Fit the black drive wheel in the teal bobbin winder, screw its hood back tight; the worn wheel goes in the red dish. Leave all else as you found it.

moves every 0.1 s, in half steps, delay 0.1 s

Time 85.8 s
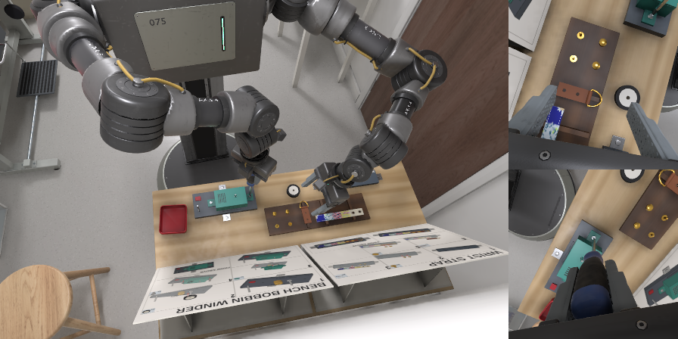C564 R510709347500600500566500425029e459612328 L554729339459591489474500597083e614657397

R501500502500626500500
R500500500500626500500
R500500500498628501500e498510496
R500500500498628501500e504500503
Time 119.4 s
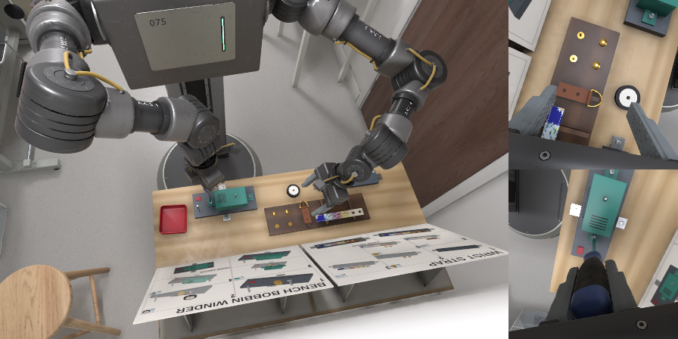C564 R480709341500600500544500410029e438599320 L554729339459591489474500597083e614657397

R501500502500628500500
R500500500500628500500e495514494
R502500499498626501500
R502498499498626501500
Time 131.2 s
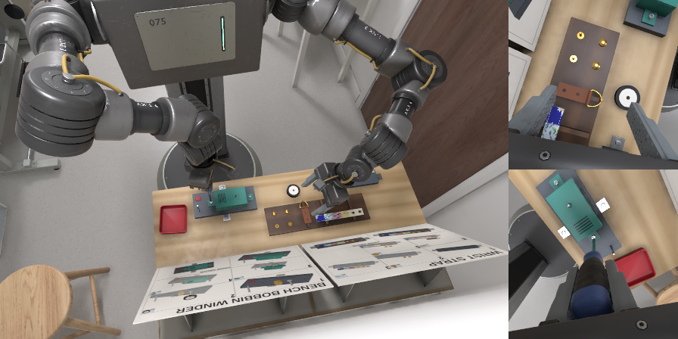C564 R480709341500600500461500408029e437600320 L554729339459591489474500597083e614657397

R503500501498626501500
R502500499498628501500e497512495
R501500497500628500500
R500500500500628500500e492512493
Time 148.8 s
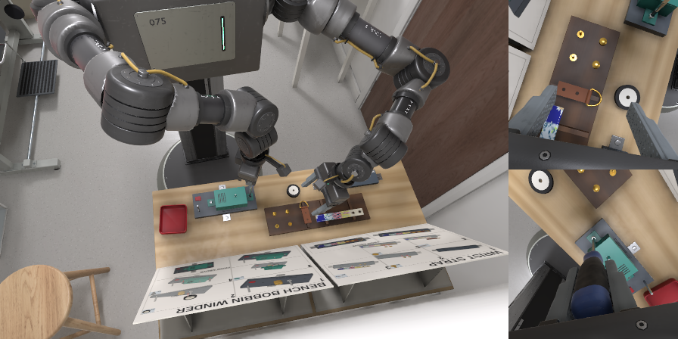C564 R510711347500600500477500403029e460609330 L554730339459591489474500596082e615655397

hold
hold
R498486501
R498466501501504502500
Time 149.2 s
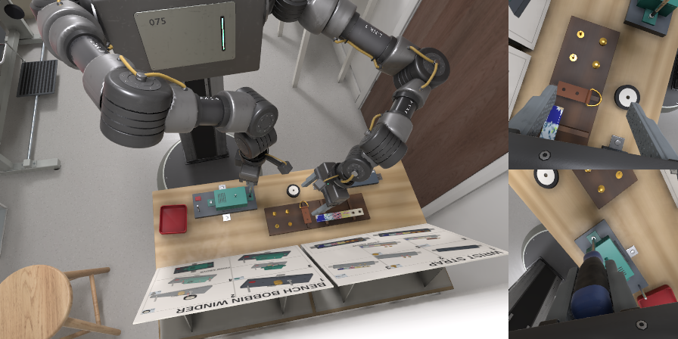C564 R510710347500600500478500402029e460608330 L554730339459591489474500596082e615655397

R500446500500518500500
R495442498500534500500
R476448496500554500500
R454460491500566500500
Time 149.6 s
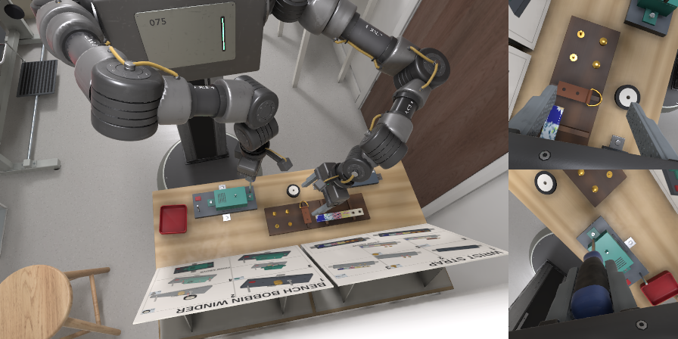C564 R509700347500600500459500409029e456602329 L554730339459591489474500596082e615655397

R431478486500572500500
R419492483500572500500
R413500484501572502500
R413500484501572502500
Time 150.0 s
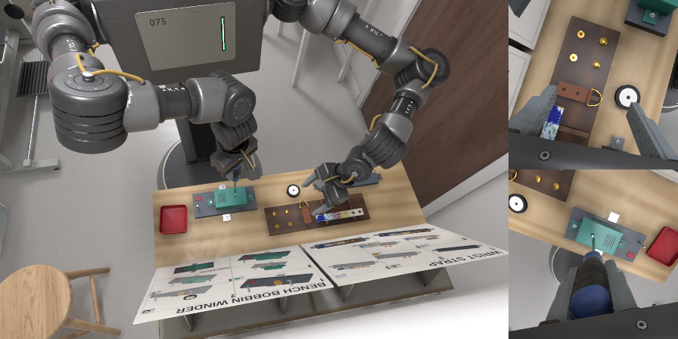C564 R494697344500600500421500439029e443602321 L554730339459591489474500596082e615655397

R420504485501568502500
R430512487500560500500e442508477
R455528493500546500500
R477540498500534500500
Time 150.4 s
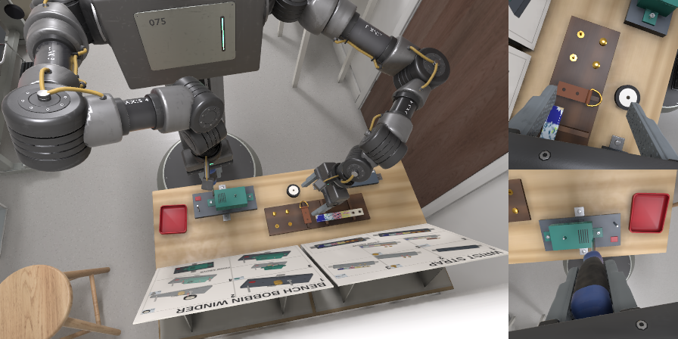C564 R481700342500600500403500475029e431604316 L554730339459591489474500596082e615655397

R496542500501522502500
R500534500501514502500
R500518500
hold
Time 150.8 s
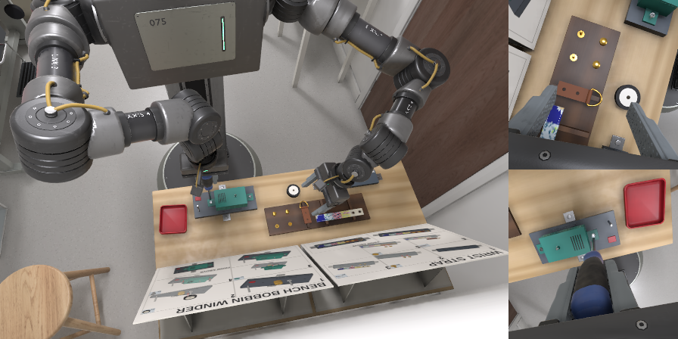C564 R480706342499600501401499487029e432610315 L554730339459591489474500596082e615655397

hold
hold
hold
hold
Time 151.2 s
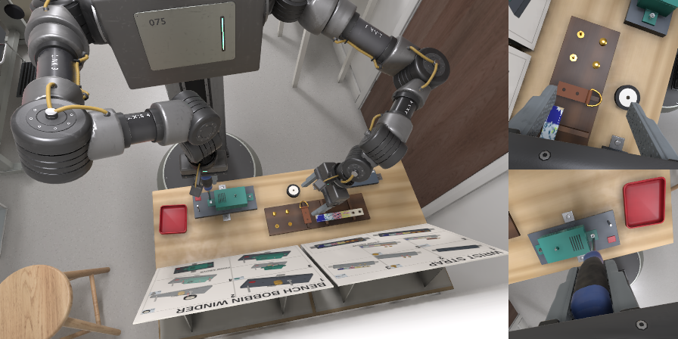C564 R480706342500600500401500486029e432610315 L554730339459591489474500596082e615655397

hold
R502500499
hold
hold
hold
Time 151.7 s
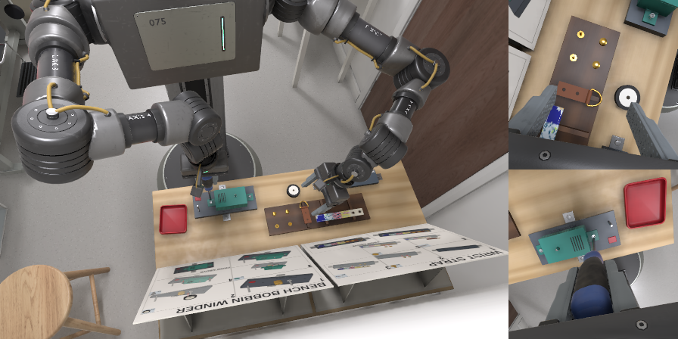C564 R480707341500600500401500486029e432610315 L554730339459591489474500596082e615655397

R500510500499502498500
R500520500
R500526500
R500520500500504500500
R501512502500522500500
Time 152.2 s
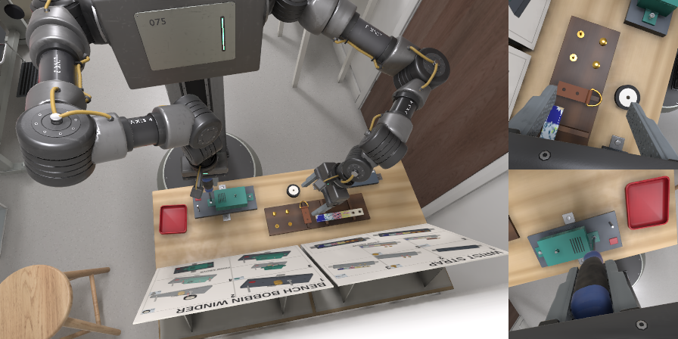C564 R480710341500600500401500487029e433614314 L554730339459591489474500596082e615655397

R501506502498544501500
R500506500500568500500
R502506499499586498500
R501506497501596497500e496514497
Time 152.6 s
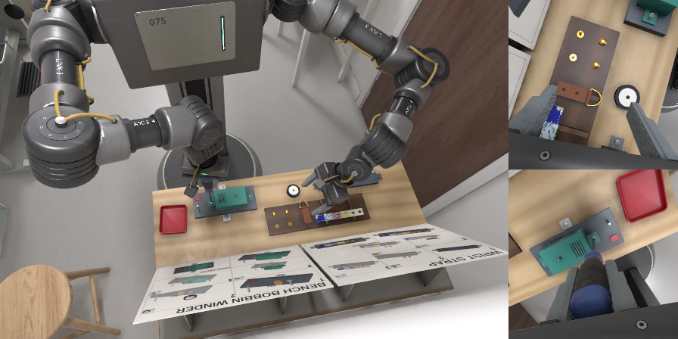C564 R480710341500600500402500520029e433616314 L554730339459591489474500596082e615655397

R502506499499596498500
R502506499499584498500
R502506499499568498500e500502500
R502506499501540497500
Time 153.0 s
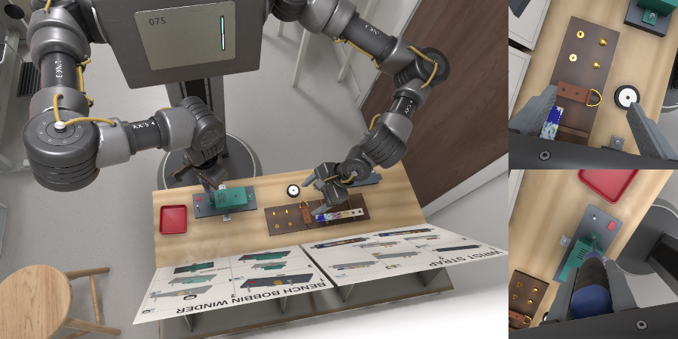C564 R480711341499600499430500571029e433617314 L554730339459591489474500596082e615655397

hold
R500506500
hold
hold
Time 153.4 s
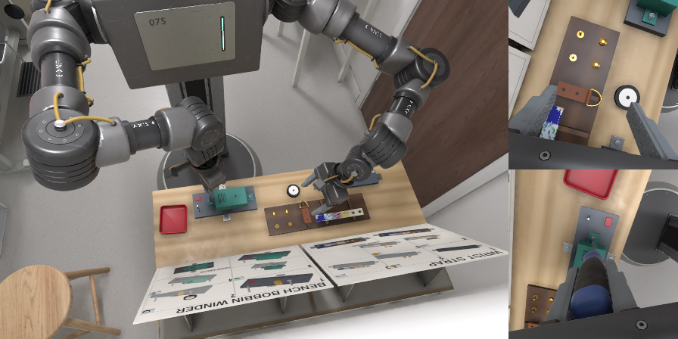C564 R480711341500600500439500579029e433616314 L554730339459591489474500596082e615655397

R502506499500472500500
R502506499500440500500e506492504
R500506500500404500500
R500504500499384498500
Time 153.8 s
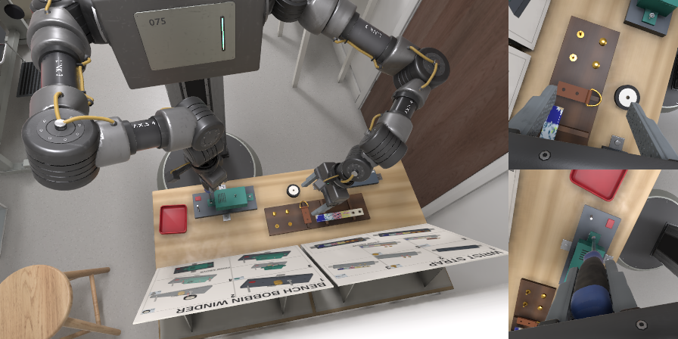C564 R480711341499600500421499562029e433614314 L554730339459591489474500596082e615655397

R500504500499372498500
R500506500499370498500e504486505
R500506500499368498500
R498506501499368498500
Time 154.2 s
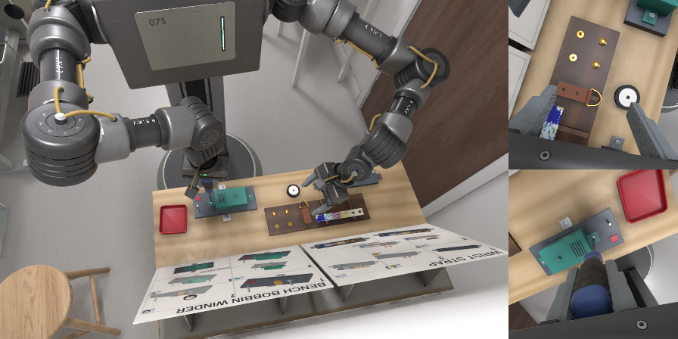C564 R480711341500600500402500482029e434611315 L554730339459591489474500596082e615655397

R500504500500370500500
R498504501500372500500e504484505
R499504498500388500500
R497504499499412498500
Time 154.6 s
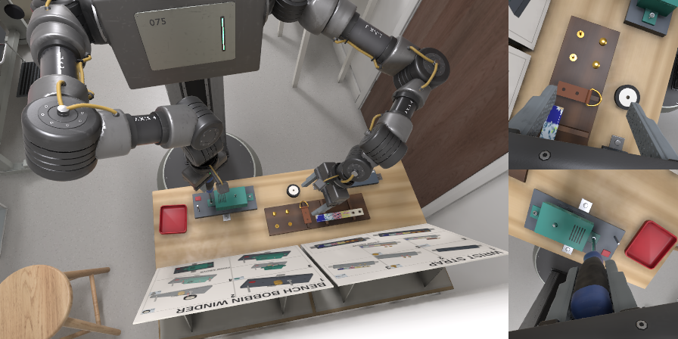C564 R480711342500600500449500414029e435609316 L554730339459591489474500596082e615655397

R499504498500448500500
hold
hold
R500504500
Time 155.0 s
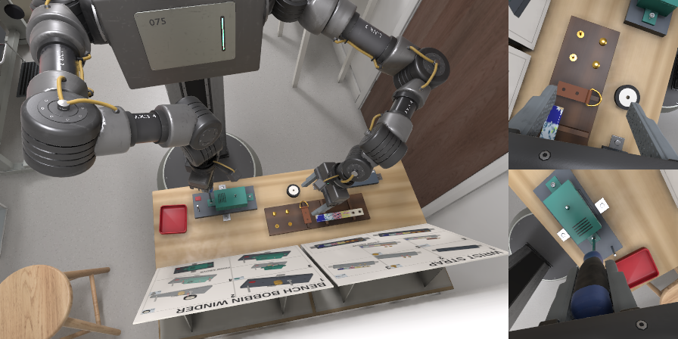C564 R480711341500600500478500402029e435608316 L554730339459591489474500596082e615655397

hold
R500488500
R500462500
R497428499
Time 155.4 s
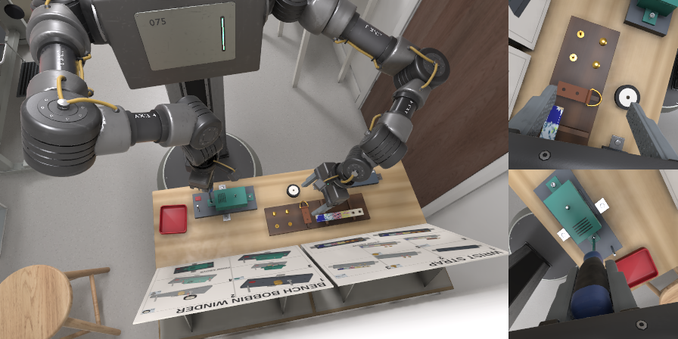C564 R480708341500600500478500402029e435606317 L554730339459591489474500596082e615655397

R496402500e472418520
R477402493497500499500
R448422480493500499500
R418456468489500501500 L487500502
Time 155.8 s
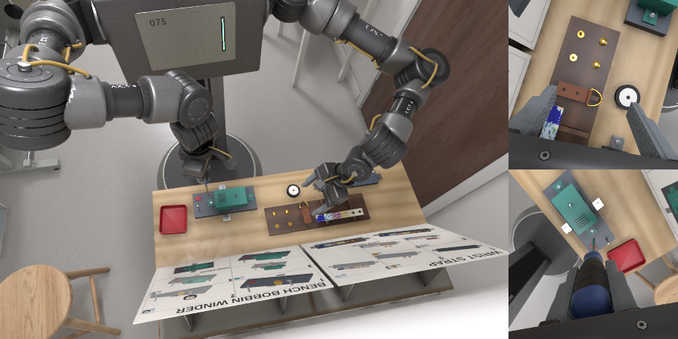C564 R476691340500600497478498402029e426591320 L554730339459590489474500596082e615655397

R403482460487500502500 L463502502499502498500
R396500459487500500500 L434502505500504500500
R396504459487500500500e408494493 L409502508500506500500
R395506457485500501500e408496497 L392502511500506500500
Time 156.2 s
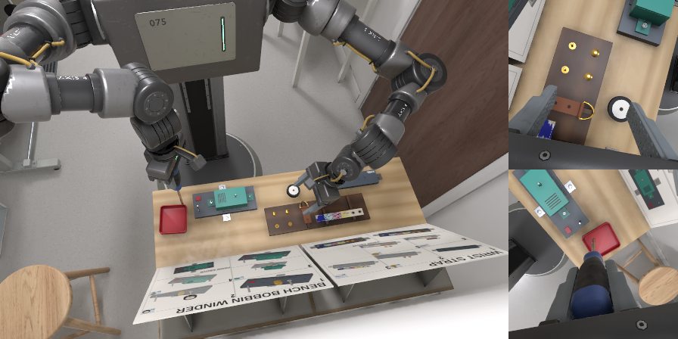C564 R456689332501599489478489403029e408589318 L544730340459591490475500597082e612658392

R396506459485500501500e405500501 L384504513500506500500
R396506459487500500500e397512503 L384504513500504500500
R396506459487500500500e393514507 L382502512500504500500
R399506460487500500500e394514515 L390502510500506500500
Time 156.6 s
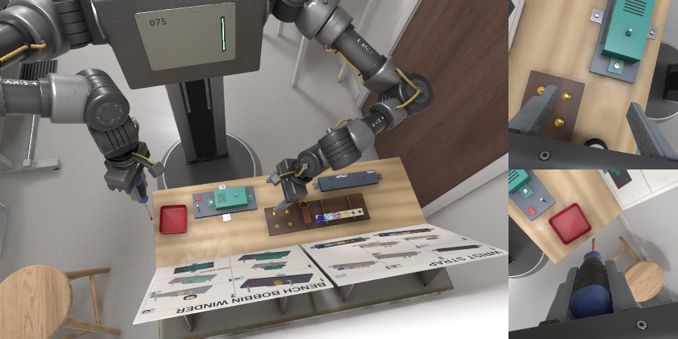C564 R436690324501598480478480404029e388590319 L521731343459591491479500598082e601663380

R408508464487500502500e418484528 L403502511500506500500
R413506466487500502500e445446546 L418502508500504500500
R414504464487500502500e444444551 L435500507
R409502463487500500500e408494544 L454502506500502500500
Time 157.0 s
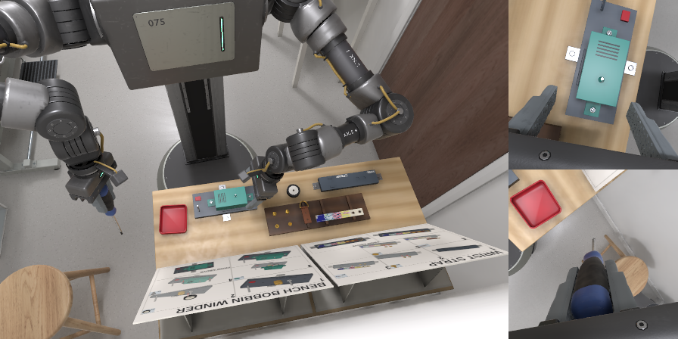C564 R418692317501596471479472406029e374584327 L504731344459591492482500598082e590667369

R421504469488500499500e394538528 L475500503
R440506477e412550520 L487500500500502500500
R470504488496500500500e453534509
Re484514503
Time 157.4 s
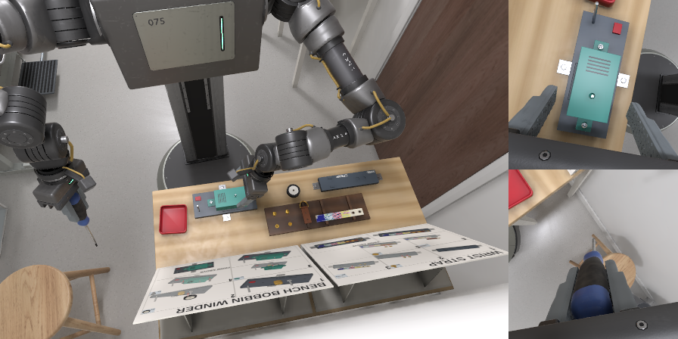C564 R406693312502594466478467408029e357591331 L500731345459591493483500598082e587668367

R504496500
R503498501
hold
L494510501
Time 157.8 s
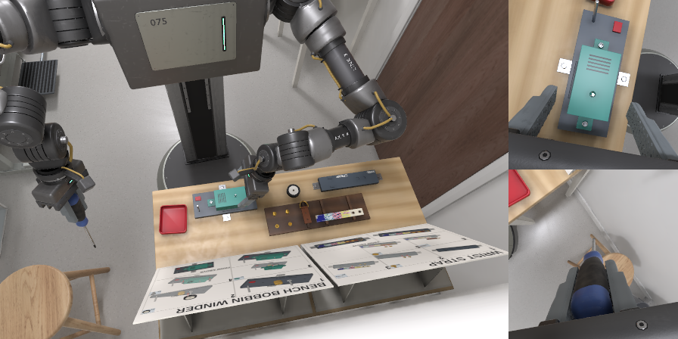C564 R406693312501594465478466408029e357591331 L501731345458591493483500598082e587668367

L488528499
L487542500
L486544498
L486538498498498501500
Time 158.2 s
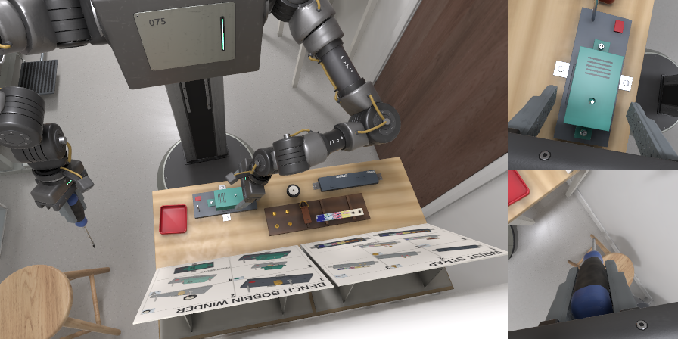C564 R406693312501594466478467408029e357591331 L498738344458591493483500599082e585672368

L484532499
L487528500
L488526499
L493522499
